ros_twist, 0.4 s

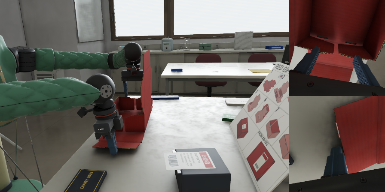R 844 -112 781, 9 10 -99, -25 97 8, 0. L 733 294 847, 0 0 -100, -97 -23 0, 71. Base. Camera 1190 -664 1142, -37 89 -28, 92 38 -3

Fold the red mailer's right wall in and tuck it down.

right_twist: {linear: {x: -0.032, y: 0.100, z: 0.183}, angular: {x: 0.53, y: -0.43, z: -0.10}}
right_gripper: {position: 0.001}
left_twist: {linear: {x: 0.000, y: 0.000, z: 0.001}, angular: {x: 0.00, y: 0.00, z: 0.00}}
left_gripper: {position: 0.072}
cmd_vel: {linear: {x: 0.000, y: 0.000}, angular: {z: 0.000}}
